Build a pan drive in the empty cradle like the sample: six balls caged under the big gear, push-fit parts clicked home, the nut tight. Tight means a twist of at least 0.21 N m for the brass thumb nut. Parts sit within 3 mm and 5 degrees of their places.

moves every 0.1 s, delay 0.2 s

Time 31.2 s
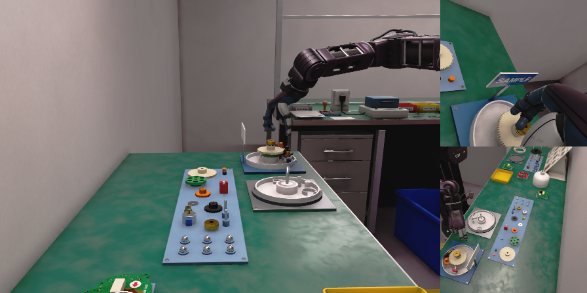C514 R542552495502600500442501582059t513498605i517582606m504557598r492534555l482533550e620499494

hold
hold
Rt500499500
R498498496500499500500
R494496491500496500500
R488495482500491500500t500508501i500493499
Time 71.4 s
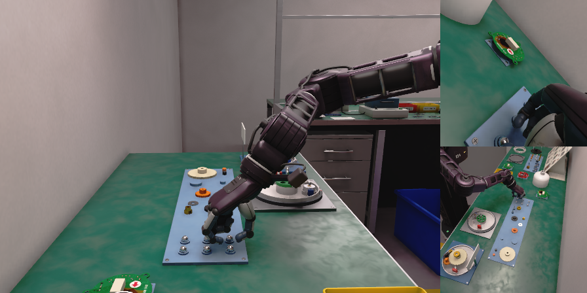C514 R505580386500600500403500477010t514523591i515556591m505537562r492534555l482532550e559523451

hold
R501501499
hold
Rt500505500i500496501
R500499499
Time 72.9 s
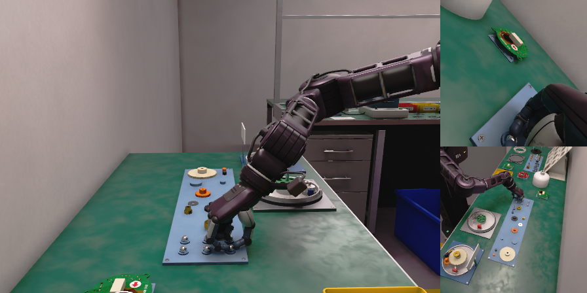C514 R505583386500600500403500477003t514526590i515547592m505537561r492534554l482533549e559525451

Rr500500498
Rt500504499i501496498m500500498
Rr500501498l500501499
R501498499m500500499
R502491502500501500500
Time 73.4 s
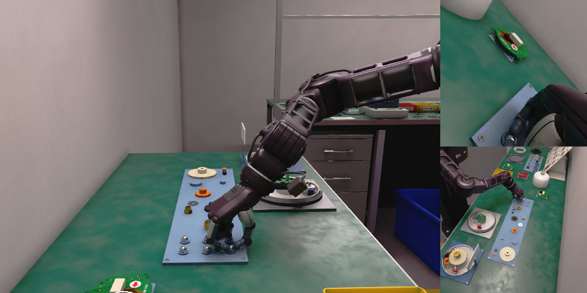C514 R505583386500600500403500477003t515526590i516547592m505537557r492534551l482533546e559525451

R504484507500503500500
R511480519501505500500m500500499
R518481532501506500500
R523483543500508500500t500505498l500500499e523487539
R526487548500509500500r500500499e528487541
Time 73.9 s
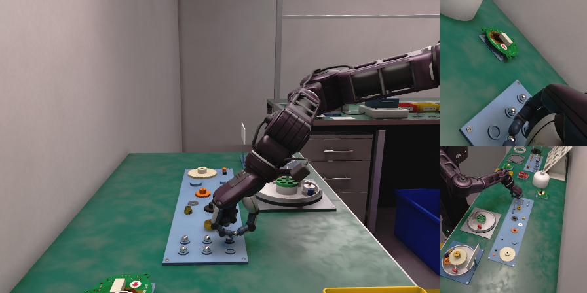C514 R508577391500600500402500481002t514526591i516547592m505537556r492535550l482534546e560522455

R527491550500509500500t500506498i500495498m500501499
R527493550500509499500r499501499l500501499
R527495550501509499500i501495497m500500499
R527496551501509500500
R527497551501508500500
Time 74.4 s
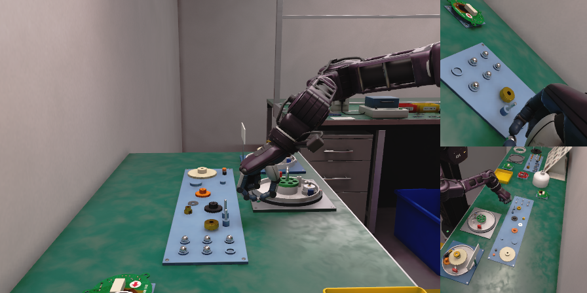C514 R521571416500600500400500497003t514527591i515547592m505538555r492535549l482534544e575517474

R527498550500508500500e548488527
R526500547500508499500
R523501543500508499500
R517503533500506499500
R512504522501504500500
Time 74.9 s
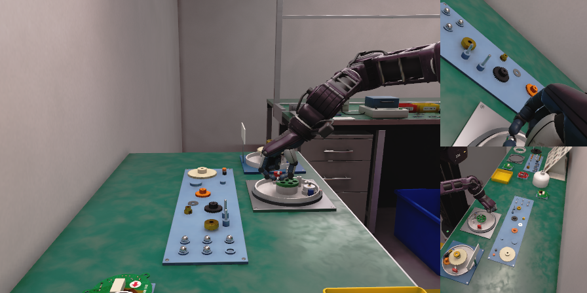C514 R534570442500600500401500511002t514527591i516547592m505537555r491536549l482535544e599513489

R506503511501502500500
hold
hold
hold
hold
hold
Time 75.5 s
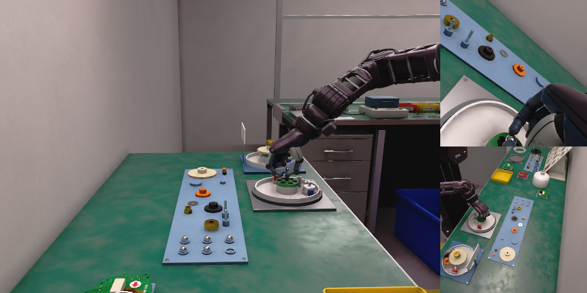C514 R538572450500600500401500516002t514527591i516547592m505537555r491536549l482535544e609511492

R499500499
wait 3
R500502498
R500504498
R500506499499500500500
R500507499
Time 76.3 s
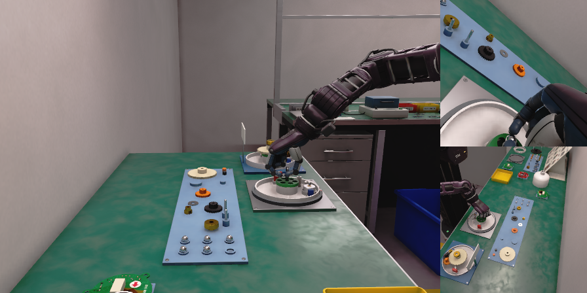C514 R538572450500600500401500516002t514527591i516547592m505537555r491536549l482535544e609512492

R500506499
R500504499
hold
hold
hold
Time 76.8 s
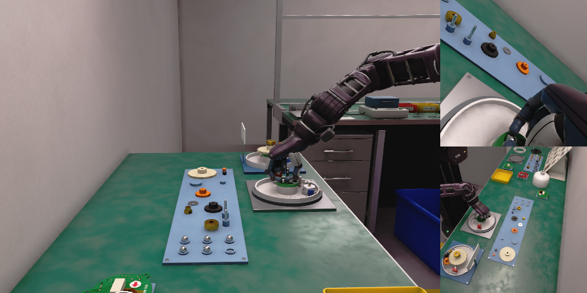C514 R538575450500600499401500516002t514527591i516547592m505537555r491536549l482535544e608513492

Rt500503499i500498499
Rt500501500i500499500
Rt500498500i500502500
Rt500495500i500504500
Rt500496500i499507500m500500501r500500501l500500501
Rt500499500i499505500m500500504l501498502
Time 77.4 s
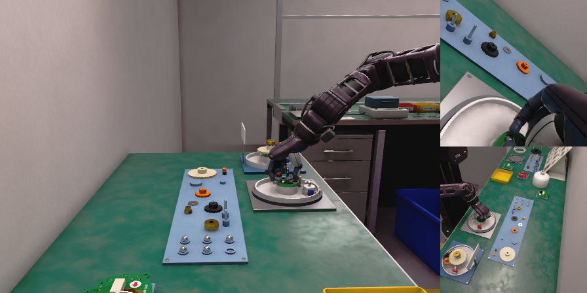C514 R538575450500600499401500516003t514526591i516547592m505537555r491536549l482535544e608513492

Rt500502500m500500505r501498503l500499503
Rm500500505r500498503l500500502
Rt501501499m500500504r500499502l500499503
Rm500500502r500500502
Rm500500502l501499502
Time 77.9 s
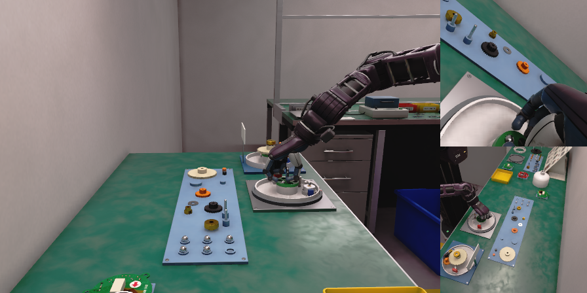C514 R538575450500600499401500516008t514525591i515553592m505537560r492534552l481534547e608513492

Ri500500499m500500501r500500502
Rr500500502l501500501
R500498498l500500501
R499494497
R496489493500499500500t500498500i500502500
R489490482501497500500
R481494470501495500500
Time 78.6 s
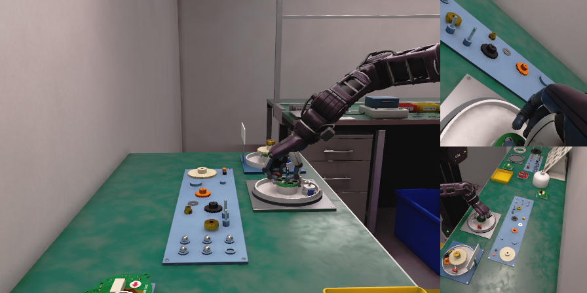C514 R537574449500600499401500516007t515525590i515554591m505537562r492534555l482533550e608513492

R474498460500493500500e459505485
R471499456500493500500e454504480
R470499455500492500500
R470500454500492500500
R471500455500492501500
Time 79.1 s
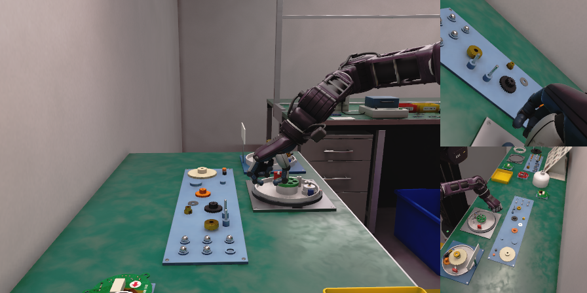C514 R526572432500600500400500506010t515523590i515556591m505537562r492534555l482533550e592514486

R472500455500492501500
R471500454500492501500e465503468
R471501454500493500500e466501465
R471502455500493500500e468501462
R471502455500492501500
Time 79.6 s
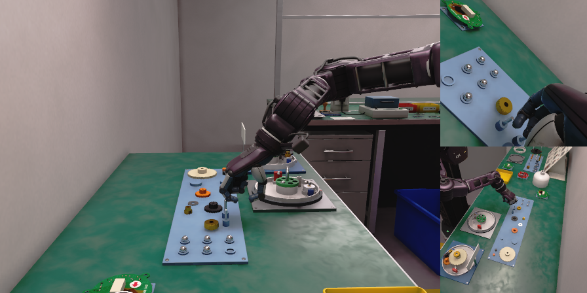C514 R511572410500600500400500492010t515523590i515556591m505537562r492534555l482533550e572517471

R473503458500492501500
R476504462500493501500
R482505471500495501500
R488506481500497501500
R495504490
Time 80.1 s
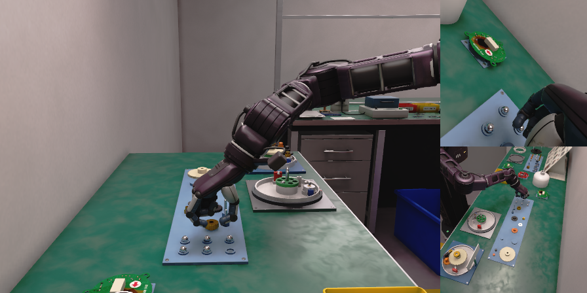C514 R497574389500600501402500479010t515523590i515556591m505537562r492534555l482533550e558519452

hold
hold
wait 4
R502499500
hold
hold
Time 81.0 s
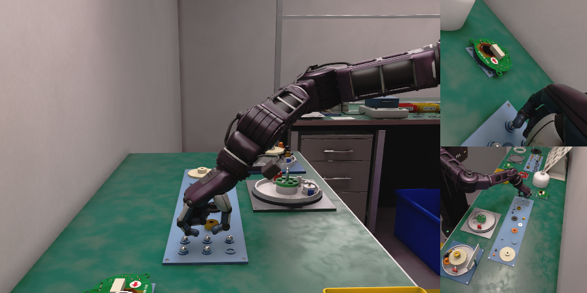C514 R495575386500600500403500478010t515523590i515556591m505537562r492534555l482533550e556520447

R500500499
hold
R500503499500499500500
R500509499
R500514499500499499500
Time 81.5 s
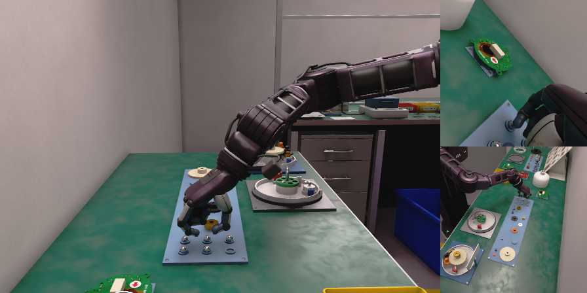C514 R495576386500600500403500478010t515523590i515556591m505537562r492534555l482533550e556520447

R500515498
R501512498
R501508498e500503498
R501504499e500500500
Re500499500
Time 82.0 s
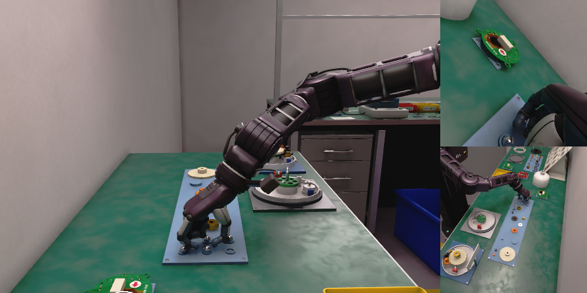C514 R495582386501600500403501476010t515523590i515556591m505537562r492534555l482533550e556523446

hold
Rt500504500i500495500
hold
hold
Rt500502500i501495500
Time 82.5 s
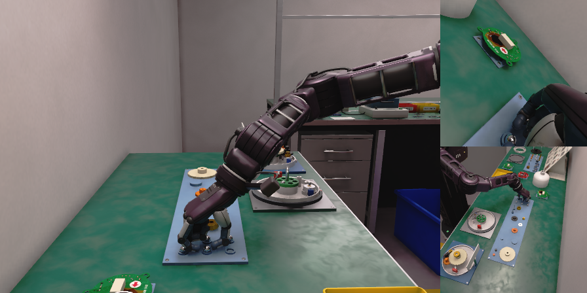C514 R495583386501600500403501476008t515525590i515553592m505537562r492534555l482533550e556523445

Rt500502500i501495500
R500500499i501495500
Rt500497500i500497500
Rt500501499i500498498
Rt500504498i500497497m500500497r500500497l501500498
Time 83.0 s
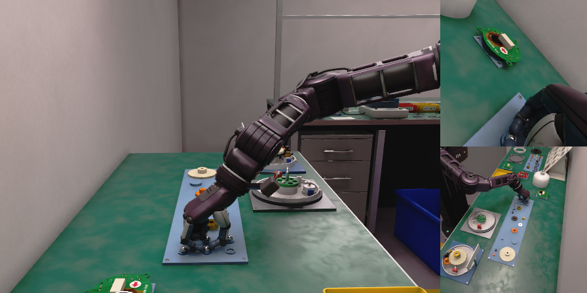C514 R495583386501600500403501476002t515527591i516547592m505537562r492534555l482533550e556523445

Ri500498498
Ri501496499
Rm500500497r500500498l501500498
Rt501505498r500500498
Rm500500497r500500498l500500498
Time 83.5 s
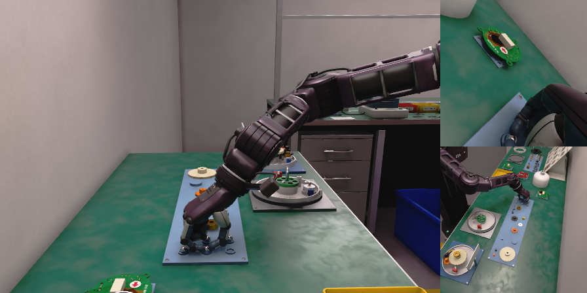C514 R495583386501600500403501476002t515527590i516547592m505537559r492534552l483533548e556523445

R502495500
R502486500500498501500m500500498r500501498l500500498
R506476506500496501500
R513467515500494500500
R521465526500492500500
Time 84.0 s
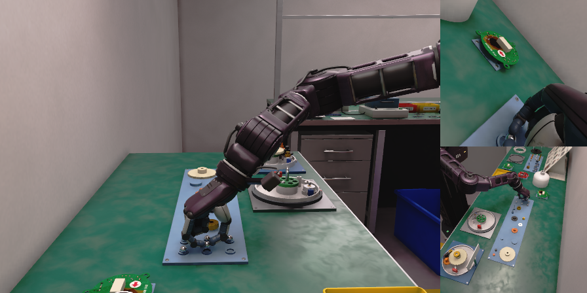C514 R495578387500600500403500474002t515527590i516547592m505537555r492535549l482533545e557521448

R527468534500490500500i500495497m500501499r500501499l500501500e522475545
R531475540500490500500
R534480543500490499500
R535484544500490499500
R536487545500489499500
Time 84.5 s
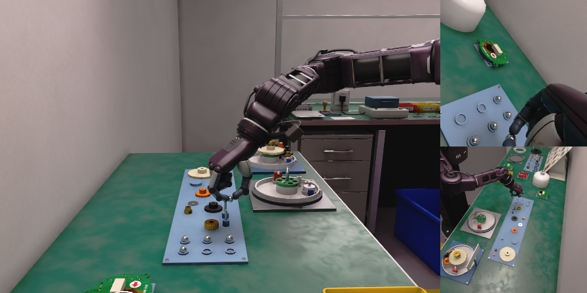C514 R507565402499600500408499461003t515527590i515547592m505538554r492536549l482533545e565512464

R536490546500489500500t500504498l500501499
R536492546500490500500
R536494546500490500500
R536495546500490499500e555491525
R536497546500490499500
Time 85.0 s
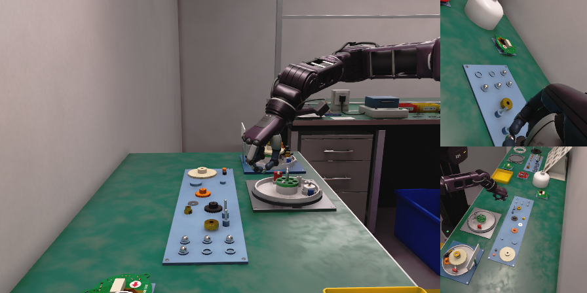C514 R525559425499600500416499445003t515527590i515547592m505538554r492536548l482534544e588507484

R536499546500490499500
R529510537500491500500
R518526523
R508535510501498499500
R502532503501499499500
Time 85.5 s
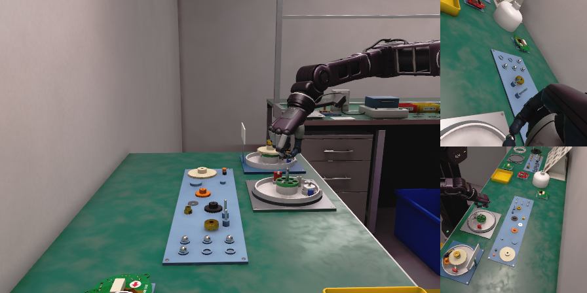C514 R541561447499600499426499432003t515527590i515547592m505538554r492536548l482535544e614505493

R500522500
R500510499
hold
hold
R500500499
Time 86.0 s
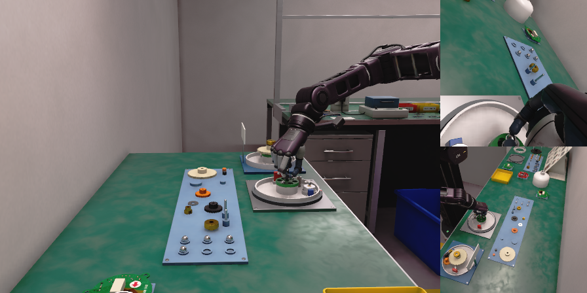C514 R542572448500600500427500431003t515527590i515547592m505538554r492536548l482535544e614508493

hold
R499500499
R499500498
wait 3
R500501500
R501503500
R501506500
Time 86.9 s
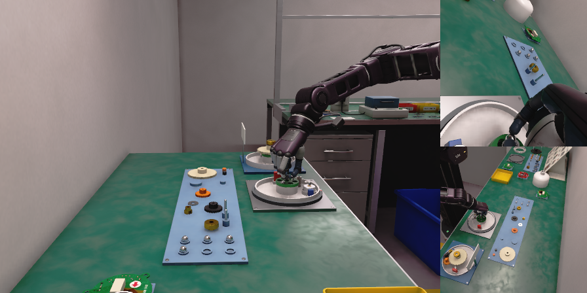C514 R542572448500600500427500431003t515527590i515547592m505538554r492536548l482535544e614509493

R501507499
R500506499
hold
R500502499t500504499
Ri501495497
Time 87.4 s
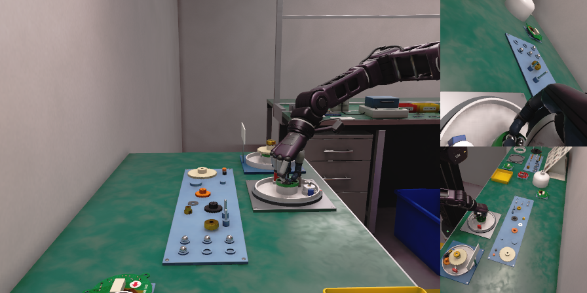C514 R542575448500600500427500431003t515527590i515547592m505538554r492536548l482535544e614509493

hold
Rt500505498
hold
Rt500503499i500498499
Rt501500500i500499500
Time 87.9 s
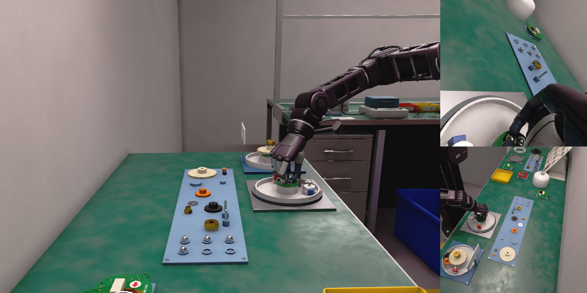C514 R542575448500600500427500431003t515527591i515547592m505538554r492536548l482535544e613509493

Rt500498500i500502500
Rt500495500i500504500
Rt500496500
Rt500499500
hold
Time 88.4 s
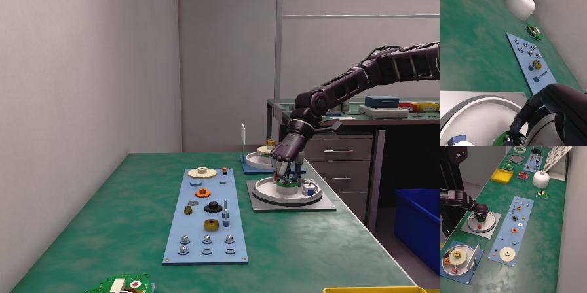C514 R542575448500600500427500431007t515524591i515549592m505538554r492536548l482535544e613509493

hold
hold
hold
hold
hold
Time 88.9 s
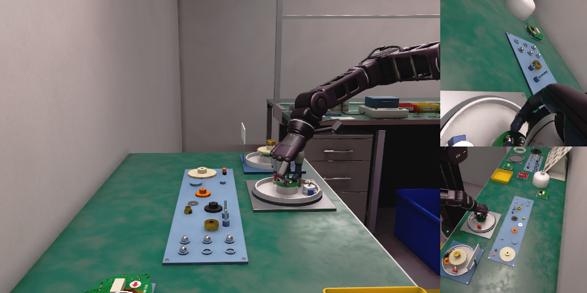C514 R542575448500600500427500431008t515524591i515551592m505538554r492536548l482535544e613509493

R501492499
R501481499
R501468499i499503500m500500502r500499501l500500501
R498461497t500501500m500499504r500499504l500499503
R487469485500501500500m500500505e487490499
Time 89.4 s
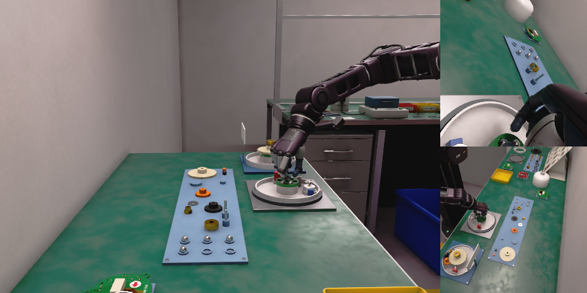C514 R542571448500600500427500431008t515524591i515551592m505538554r492536548l482535544e614509493

R475482472500502500500t500499500i500503500m500500505
R466493462500502500500m500500504r500500502l500500501
R463498459500502500500l500500501
R463501459500502500500r500500502l500500501
R464502459500502501500l500500501
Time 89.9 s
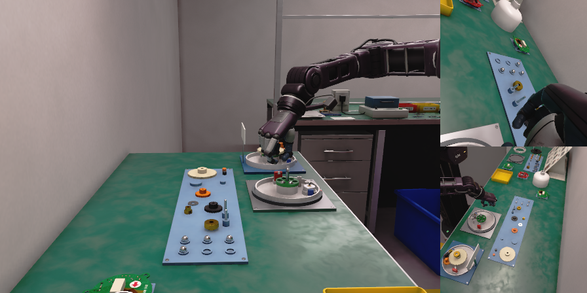C514 R532560437500600500426500433010t515523591i515555592m505537561r492535553l482534547e605505491

R464502458500503501500m500500501r500499502l501499503
R464503458
R464504459500502501500l500500501e458503468
R465505460500502501500e461503466
R465506459500503501500e463504463
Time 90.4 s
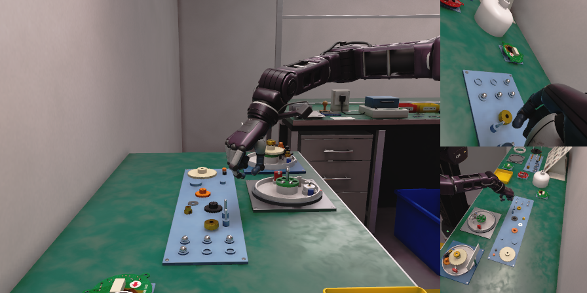C514 R511562415500600500423500436011t515523591i515556592m505537562r492534555l482533550e576508476

R465508460500503501500l500500501e466506461
R465509460
R466513461500502501500
R469517465500502501500
R473520470500502501500
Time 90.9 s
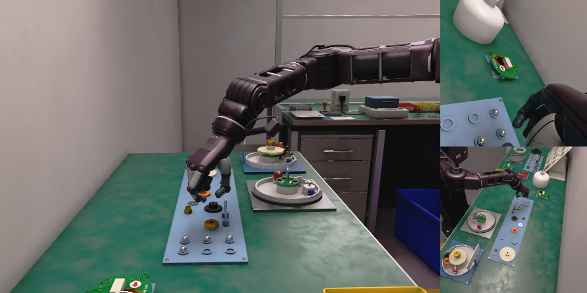C514 R495565397500600500421500439011t515523591i515556592m505537562r492534555l482533550e561510460

R482520479500502501500
R490518488
R496511497
R499504500
hold
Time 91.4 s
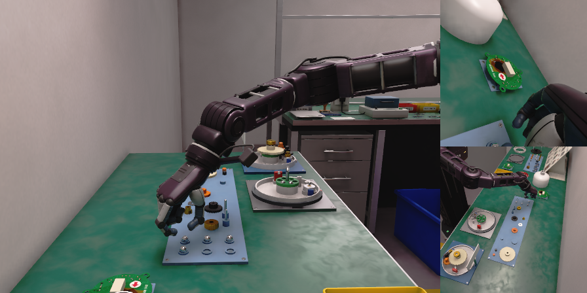C514 R485575385500600500419500441011t515523591i515556592m505537562r492534555l482533550e553516443

hold
R501500499
R501501499
R501506499
R501512499500501499500
R501516499
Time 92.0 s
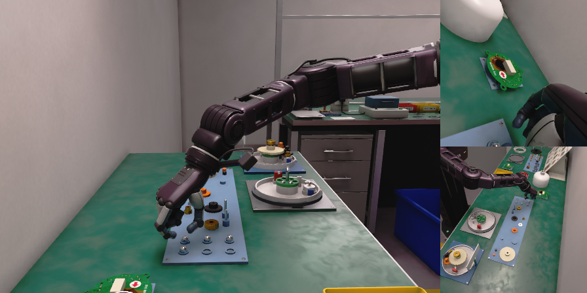C514 R485575386499600500419499441011t515523591i515556592m505537562r492534555l482533550e553517442

R501515499
R501511499
R501507499
hold
hold
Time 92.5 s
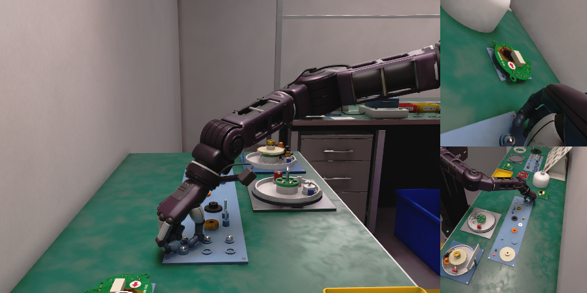C514 R485582386501600500419500442011t515523591i515556592m505537562r492534555l482533550e554521440

hold
Rt500505500i501495500
hold
Ri500495500
Ri500495500
Ri500495500
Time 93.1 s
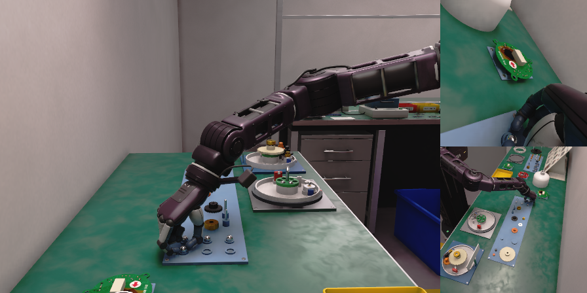C514 R485583386500600500419500442005t515527591i516552592m505537562r492534555l482533550e554522440

Rt500497500i501494500
Rt500498499i500498499
Rt500503498i500498498m500500499l501500499
Ri500498498m500500497r500500498l501500498
Rt500503499
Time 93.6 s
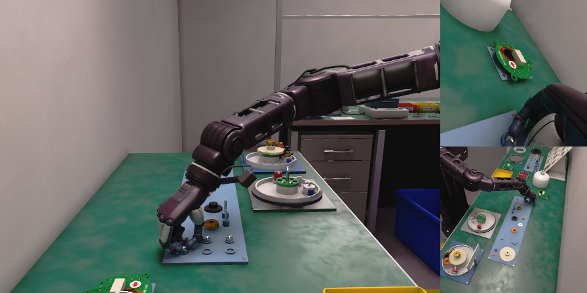C514 R485583386500600500418500442003t515525591i516546592m505537562r492534555l482533550e554522440

Rt500504499i501496498m500500497r500500497l500500498
Rm500500497l500500498
Rr500500498l500500498
Rm500500498r500501498l500500498
Rm500500498
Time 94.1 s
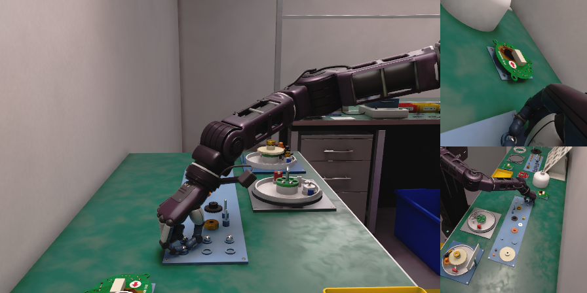C514 R485583386500600500418500442003t515526591i516547592m505537558r492534552l482533547e554522440

Rl500501499
Rr499501499l500501499
hold
R502499499t501505498r500501499
Rm500500499l500500499
hold
Rr500500499
Ri500495498
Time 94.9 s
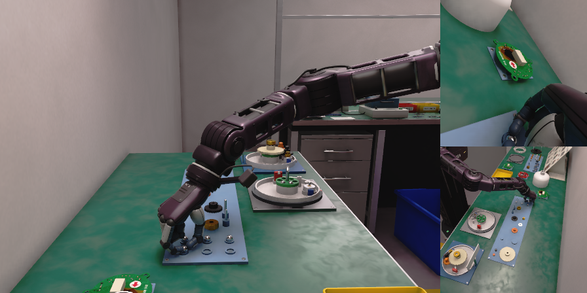C514 R485583386500600500418500442003t515527591i516547592m506537556r492536550l482534545e554522441

R500498499501499500500
R501491500501498500500e498491501
R502482501500496500500
R506471505500491500500
R511462510500487500500
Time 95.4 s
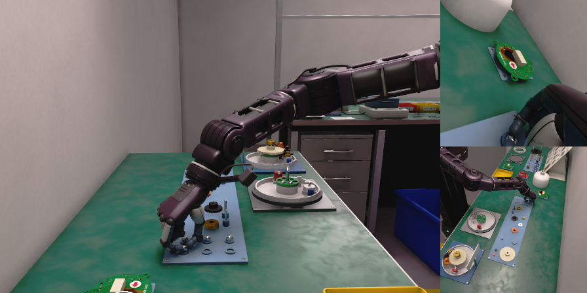C514 R485582386501600500419501441003t515526591i515547592m506537555r492535549l482534544e553520441

R518459518500484500500
R525461525500482500500
R530467531500481500500
R533472534500481499500
R535477536500482499500e525492537
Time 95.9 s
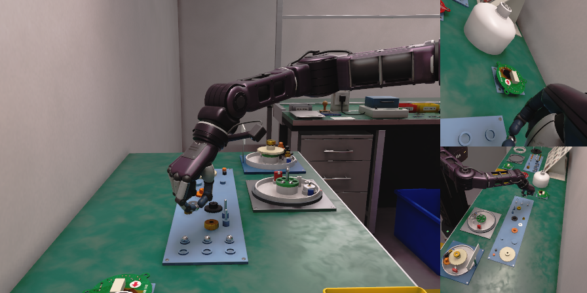C514 R492564393500600500434500425003t515526591i515547592m506537555r492535549l482534544e557512453

R536480537500482499500e527492535
R537484538500481499500e528495532
R537486539500481499500e528497529
R537489539500481499500
R538490540500481500500
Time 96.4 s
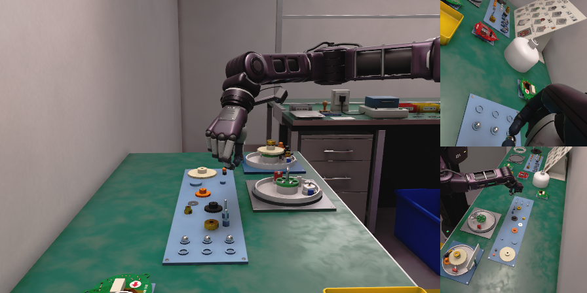C514 R509553411500600500462500408003t515526591i515547592m506537555r492535549l482534544e570508471

R539492540501481499500
R538493540501482499500e532494521
R537495540501482499500e531485519
R538496540500481499500e530482517
R539498540500481499500
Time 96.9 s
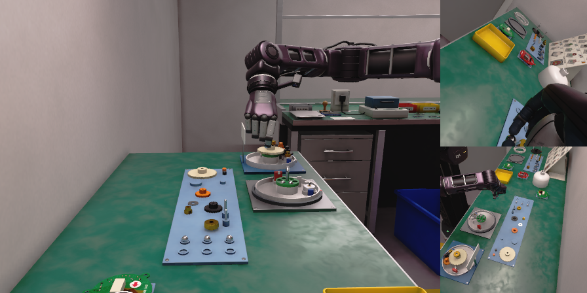C514 R528548431499600500493500400003t515526591i515547592m506537555r492535549l482534544e586507483

R536503538500483499500
R525521526501488499500
R513538513501494499500
R504549503
R500547501e492501498
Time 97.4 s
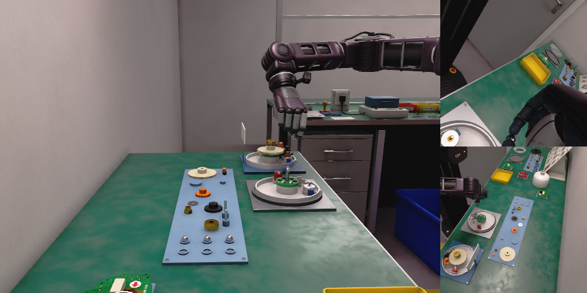C514 R545550450499600500521500402003t515526591i515547592m506537555r492535549l482534544e600502490

R500538500e490493497
R500526500
R501514499
R501505499
hold
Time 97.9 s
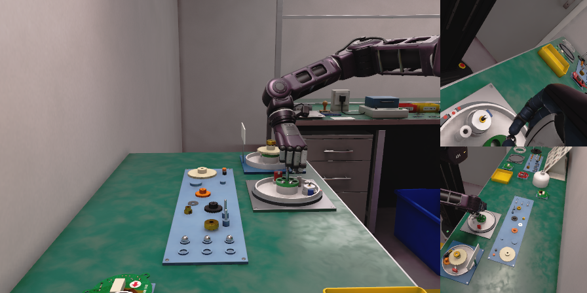C514 R545570451500600501523501403003t515526591i515547592m506537555r492535549l482534544e597504489

hold
hold
R501502500499500500500
R502504501
R502506500
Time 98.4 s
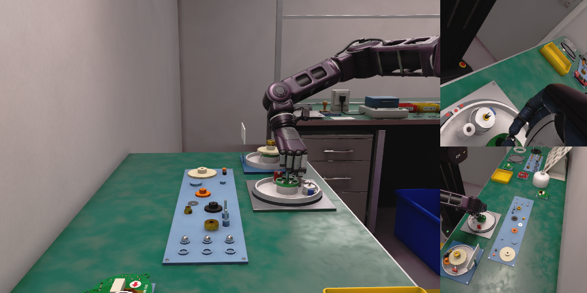C514 R546572451500600501523501403003t515526591i515547592m506537555r492535549l482534544e596505489

R501507499
R500506499
R500503499
hold
R501501500
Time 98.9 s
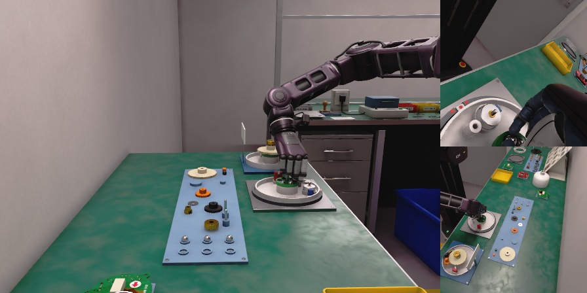C514 R546575451500600500523500403003t515526591i515547592m506537555r492536548l482534544e596506489

Rt499505498i501495497m500500499
hold
hold
Rt500503499i500497499
Rt501500500i500500501m500500501
